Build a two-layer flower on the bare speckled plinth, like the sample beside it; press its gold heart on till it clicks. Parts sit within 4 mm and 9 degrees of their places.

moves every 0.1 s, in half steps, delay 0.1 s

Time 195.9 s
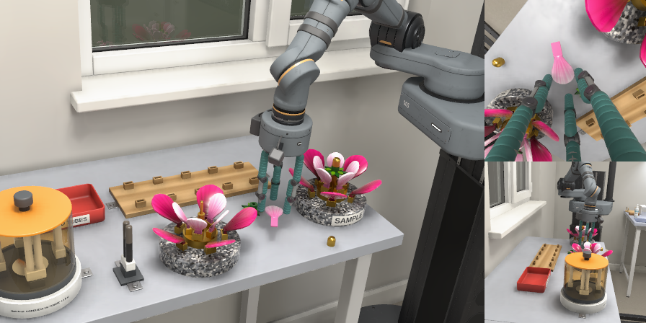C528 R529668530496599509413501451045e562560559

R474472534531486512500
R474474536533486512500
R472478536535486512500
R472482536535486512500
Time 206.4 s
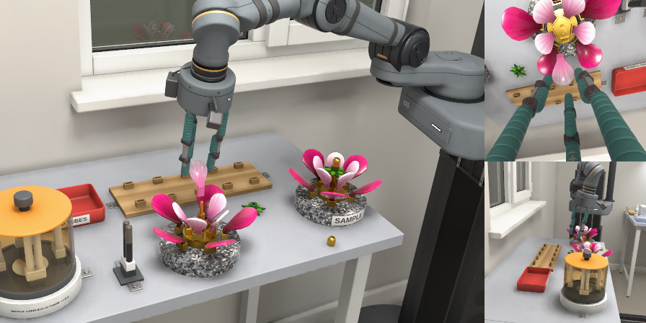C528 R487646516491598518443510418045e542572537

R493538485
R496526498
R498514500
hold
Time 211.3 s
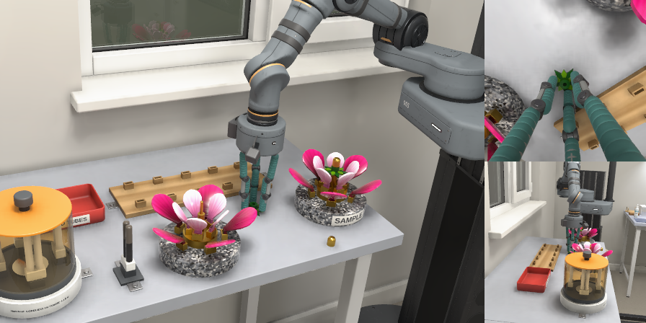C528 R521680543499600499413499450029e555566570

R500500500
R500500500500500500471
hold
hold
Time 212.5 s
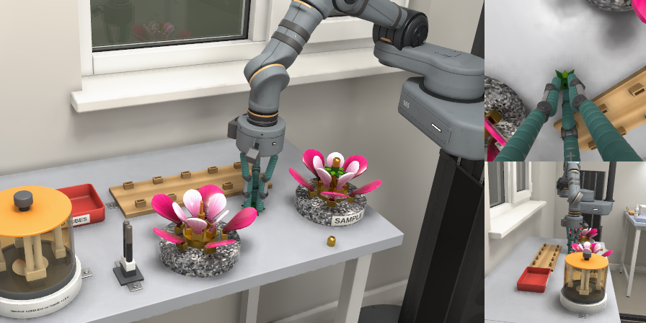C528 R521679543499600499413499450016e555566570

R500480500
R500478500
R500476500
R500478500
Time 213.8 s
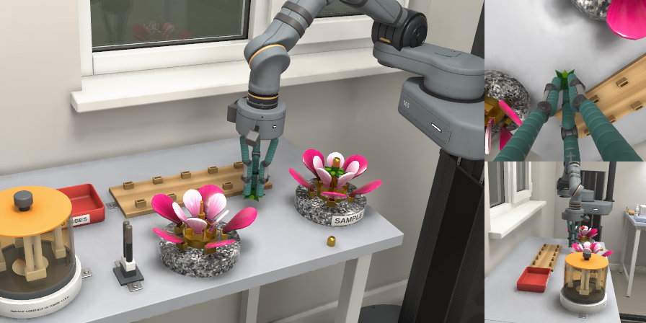C528 R518665538499600499415499448016e556559570

R453438429500484500500
R449440422500482500500
R447446420502480500500
R445454418500480500500
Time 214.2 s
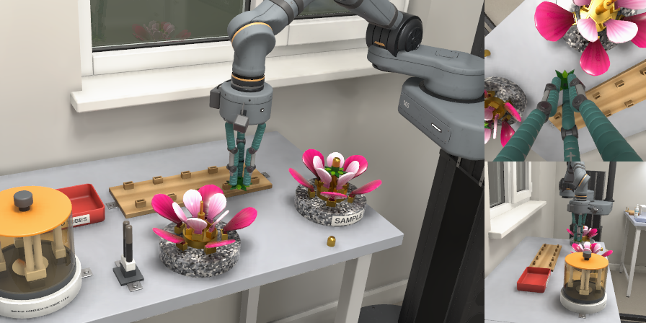C528 R507652523500600499422500437016e550560558

R441462416500480502500
R441470418500480502500
R453488429500484502500
R466506446500488502500
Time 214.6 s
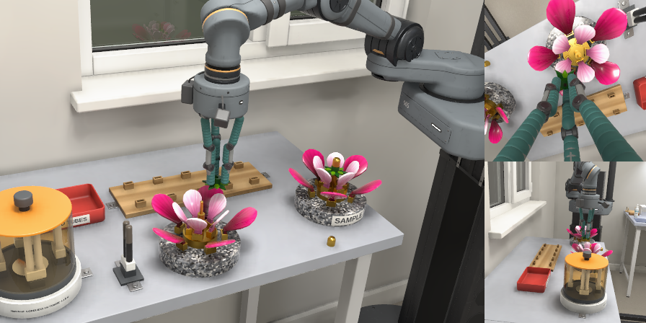C528 R496645507501600499431500428016e542570541

R478518470
R489522491
R496514500
hold
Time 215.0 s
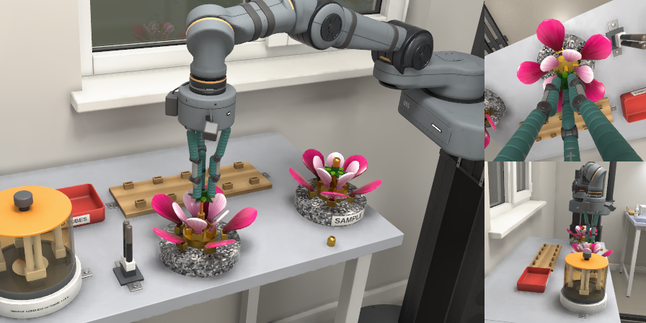C528 R493649502500600499434500425016e541576536

hold
hold
hold
R500504500
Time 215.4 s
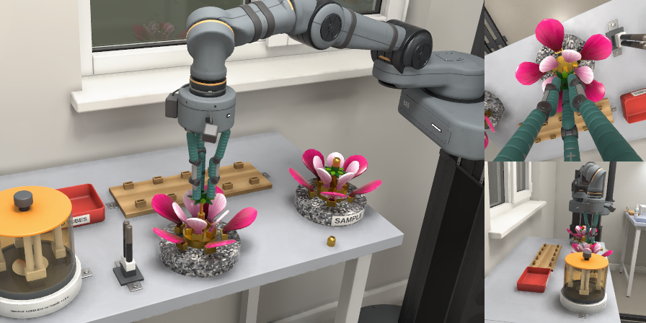C528 R493649501500600499434499425016e541576536

R500506498
R500506498
R500506500
R500508500
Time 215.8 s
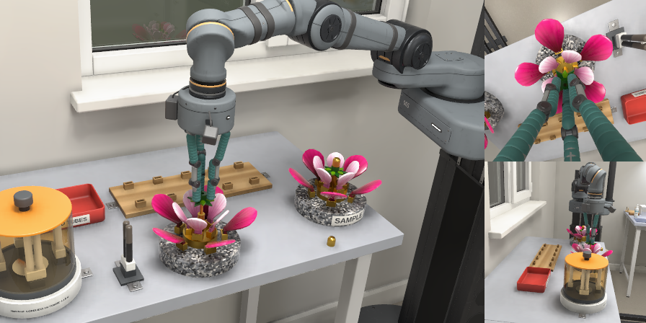C528 R493650501500600499434499425016e541576536

R500506500
R500504500
hold
hold
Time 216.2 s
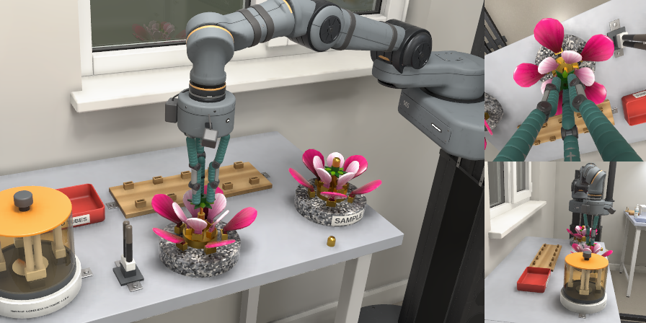C528 R493652501500600499434499425016e541577536

hold
R498508500
R498516500
R500524500
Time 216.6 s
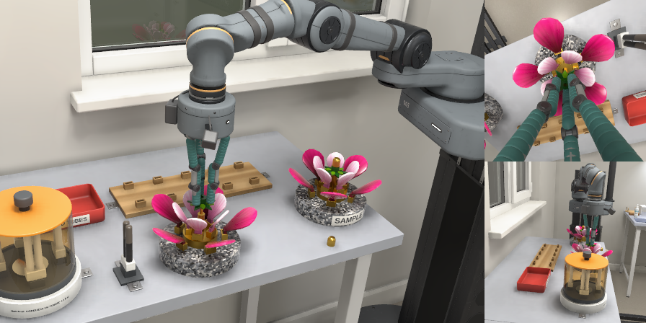C528 R492654501500600499434499425016e540578536

R500524500
R500518500
R500510500502500500514
R500504500
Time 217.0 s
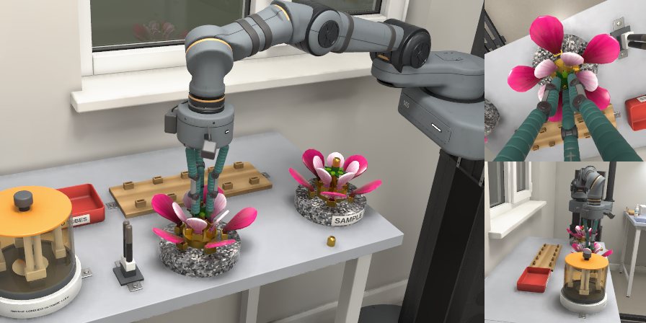C528 R493657501500600500434500425016e540579536

R500502498500500500500
R500500500
hold
hold
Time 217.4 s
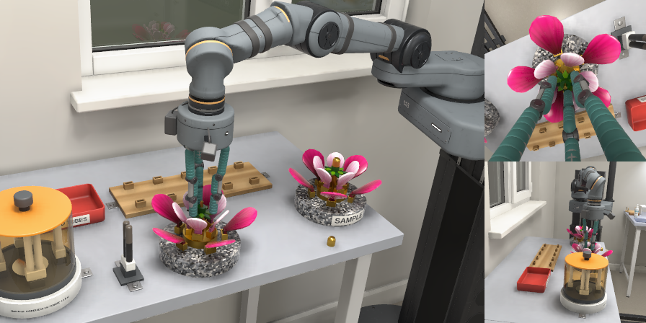C528 R492657501500600500434500425030e540579536

R500496498
R500480500
R504462500
R530462506500496500497e517460519
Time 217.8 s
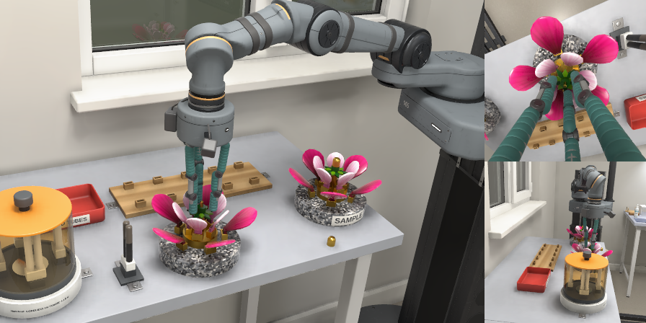C528 R493652501500600499434500425030e541577536

R559472512500494500500e533446540
R581486517500492500500e547440545
R595502520500488498500e555444546
R601516517500486498500e555460540
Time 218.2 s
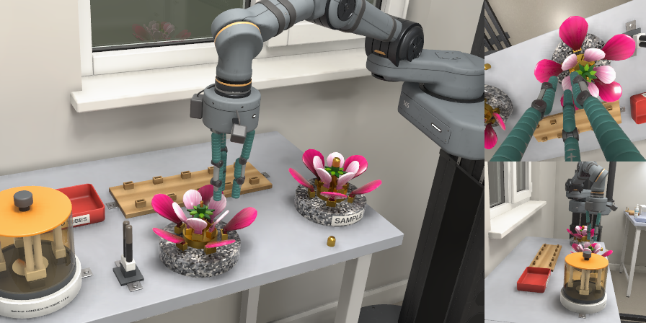C528 R511651505499600500440499420027e550565545

R599522515500488498500e556470536
R599526517500488498500e554472528
R597528517500488498500e553478524
R597532515500488498500
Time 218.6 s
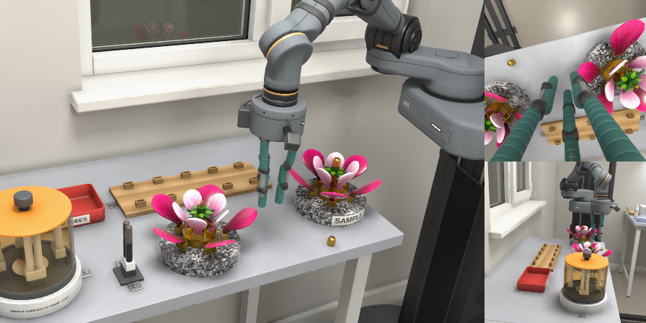C528 R532656508499600499447499415027e562559552

R595534516500488498500
R593538516500488498500
R591544516500488498500
R579544513500490500500
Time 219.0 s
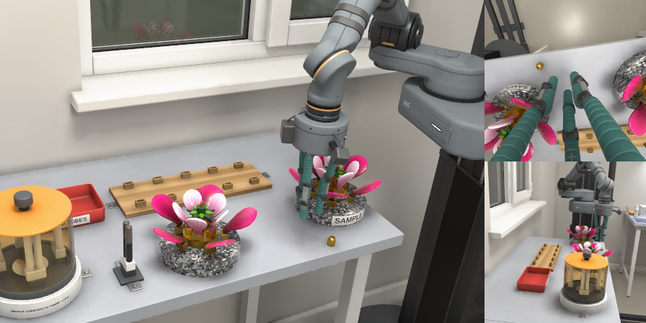C528 R550664511499600499454499411027e573557554

R561540510500494500500
R542536507500496498500
R522532503
R510520503
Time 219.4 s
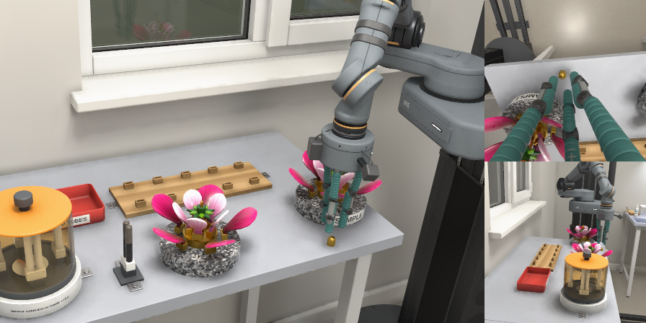C528 R560672513499600499457499410027e578559553

hold
R500500500
hold
hold
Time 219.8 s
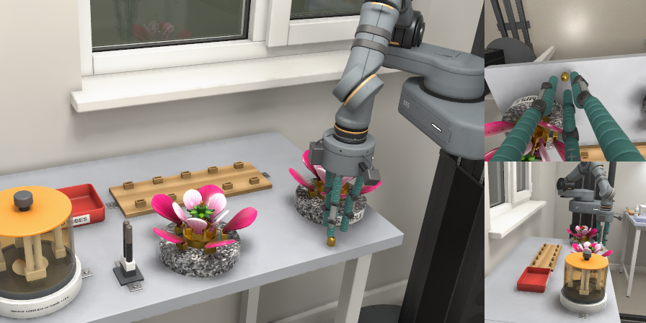C528 R560673513500600499457499410027e578559553

hold
R502518500500502500500
R502536502500506500500
R500538500
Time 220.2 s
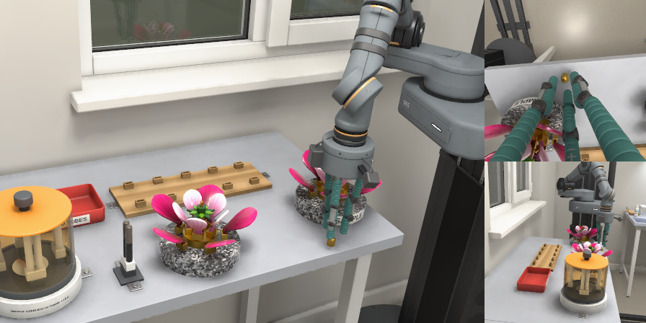C528 R560678513500600500455499411027e578562552

R500528500
R500518500
R500512500
hold
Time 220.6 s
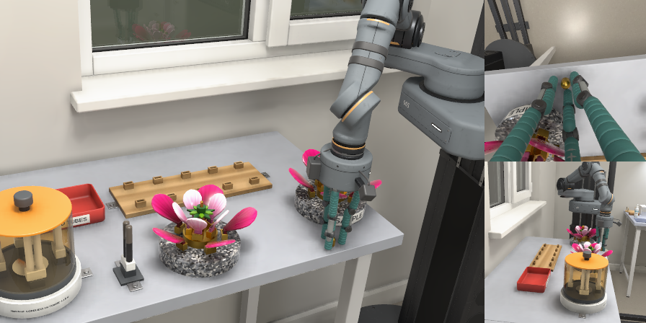C528 R560681513500600499455499411027e577565550

hold
R500500500500500500473
hold
hold
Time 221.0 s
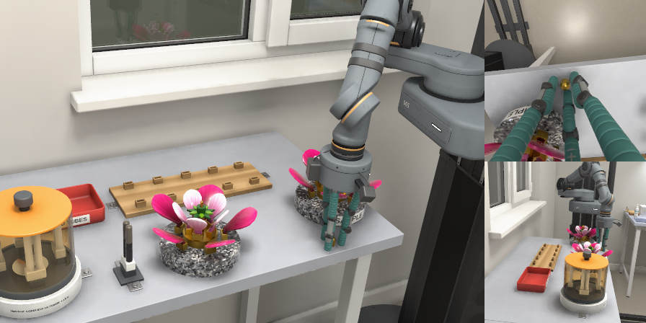C528 R560682513500600499455499411020e577565550

hold
hold
hold
hold
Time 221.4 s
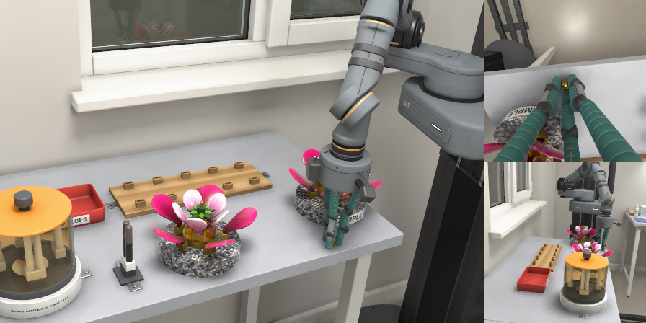C528 R560682513500600499455499411016e577565550

hold
hold
R500494500
R500486500
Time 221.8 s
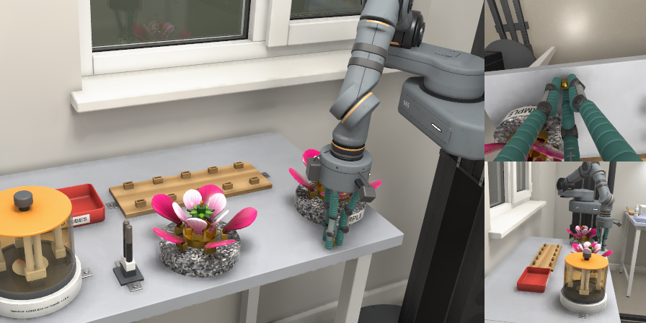C528 R560681513500600499455499411015e577565550

R500480500
R500478500
R500476500
R500476500
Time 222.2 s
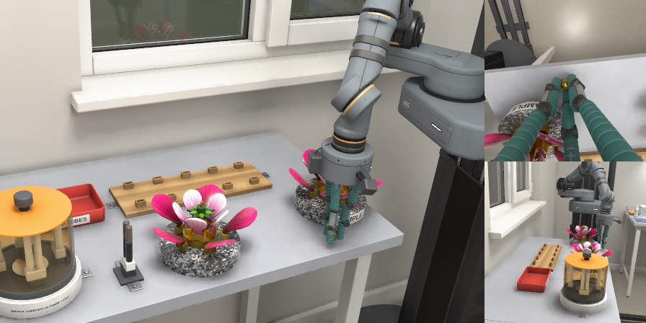C528 R560676513500600499455499411015e578561552

hold
R500496500
R500500500
hold
R498498500
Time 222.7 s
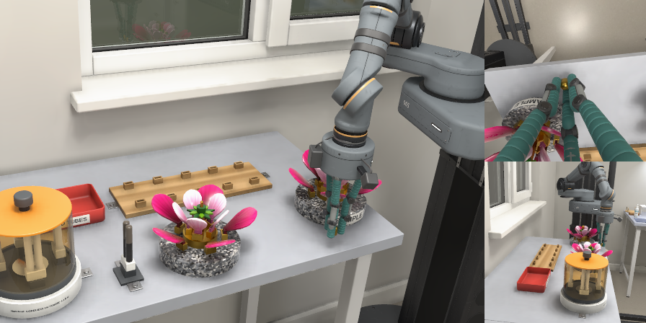C528 R560675513500600499455499411015e578560552

R490482499
R476464496500496500500
R453452491500490500500
R431448487500486500500
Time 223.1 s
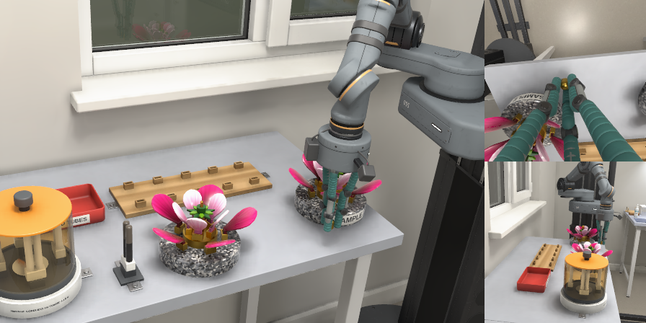C528 R553666512500600499459499409015e575557554

R419452485500482500500
R413454484500478500500e456504497
R411456484500478500500
R407460484500478502500
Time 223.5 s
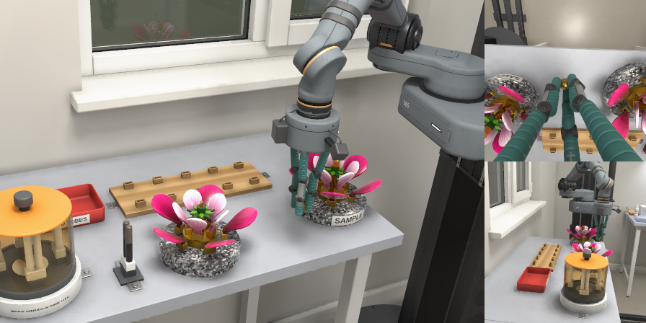C528 R536657509501600499472499404015e565557553

R405464482500476502500
R403466481500476502500
R403470481500476502500
R403474483500476502500
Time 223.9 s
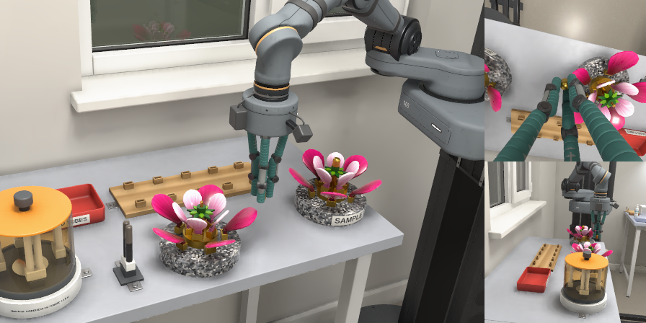C528 R516650505501600499489499401015e554561547

R403480483500478502500
R405488484500478504500
R421500487500482504500
R443510490500490504500
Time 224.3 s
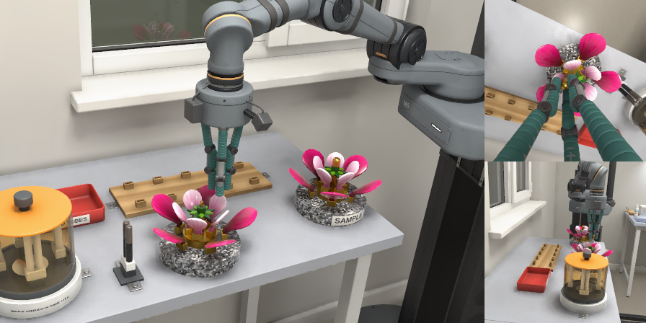C528 R495647502501600499506499400015e543571538

R468518496500496502500
R488520501500498502500
R496512502
hold
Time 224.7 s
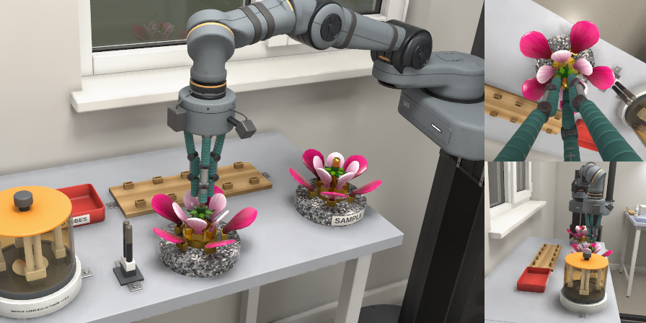C528 R493650501500600499508499400015e541576536

R500500500
hold
hold
R500504500
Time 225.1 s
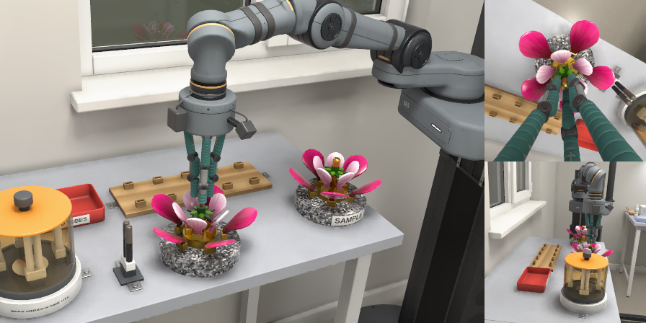C528 R493650501499600499508499400015e541576536

R500506498502500500500
R500506498
R500506498
R500508500
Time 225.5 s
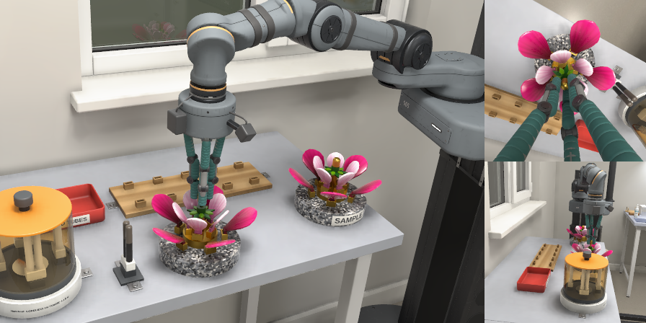C528 R493652501499600500508500400015e541577535

R500506500
R500504500
hold
hold
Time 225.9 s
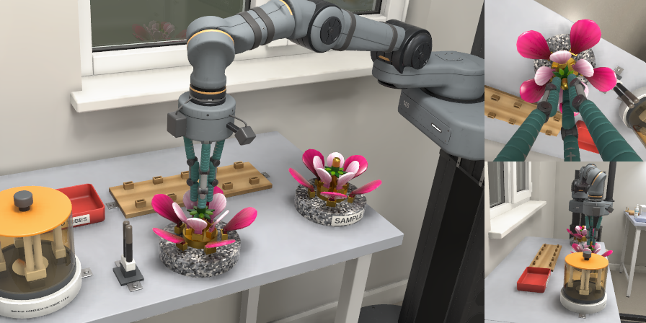C528 R493653501499600500508500400015e541577536

hold
R500502500500500502500
R500506502
R500506502500500502500
R500506500
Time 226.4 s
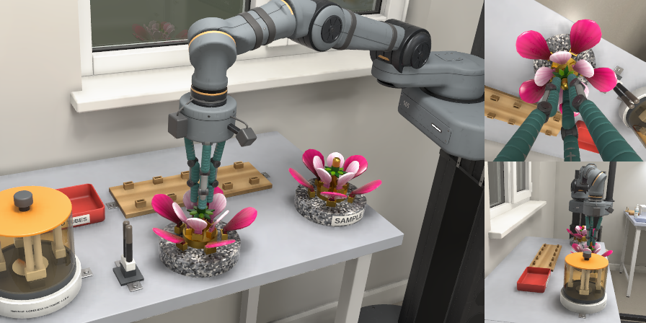C528 R493654501498600500508500400015e541576536

R500508500
R500510500
R500514500
R500518500
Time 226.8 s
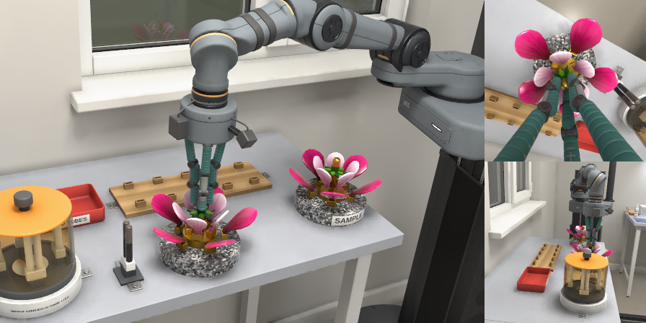C528 R493654501498600499508499400015e541577537

R500522500
R500524500
hold
hold
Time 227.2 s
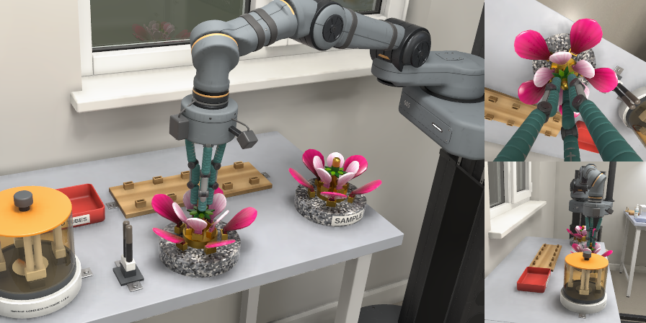C528 R493654501497600499508499400015e541577537

hold
R500516500
R500508500
R500504500
R500498500
hold
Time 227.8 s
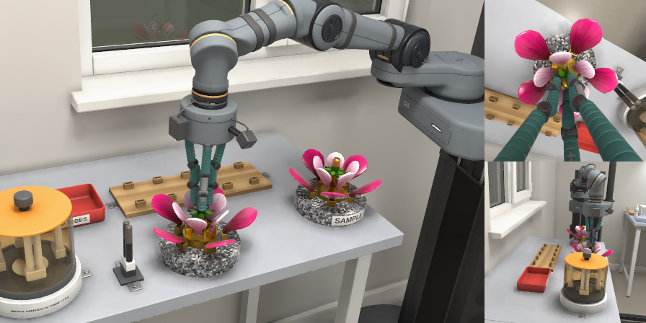C528 R493654501498600499508500400015e541576537

hold
hold
R500500500500500500514
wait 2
R500502500
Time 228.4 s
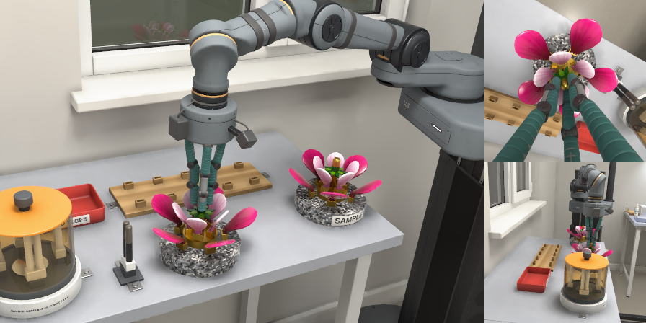C528 R492654501498600499508499400027e541576537

hold
hold
R500498500
R500482500
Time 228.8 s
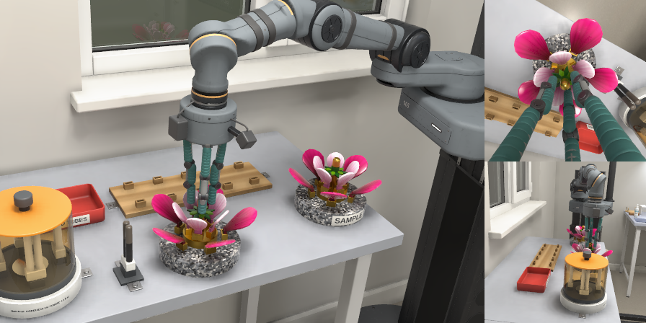C528 R492654501498600499508500400029e541576536

R502464502500500500540
R510442505e506476504
R517426509
R525420516
